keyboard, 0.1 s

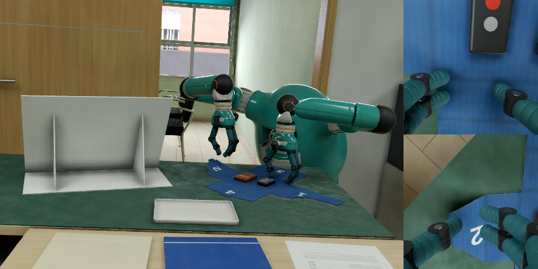R 99 388 1507, 7 100 -6, 79 -9 -61, 17, tips 0 -17 144, 12 17 146, -12 17 146. L 286 429 1392, 0 100 -1, -79 1 61, 45, tips 0 32 145, 12 -30 146, -12 -30 146. Base. Camera 447, 1 21 98, 100 -6 0

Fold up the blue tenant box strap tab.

R> a13 f4 w3 k2 l2 x8 thumb 0 2 0 index 0 -1 0 middle 0 -1 0
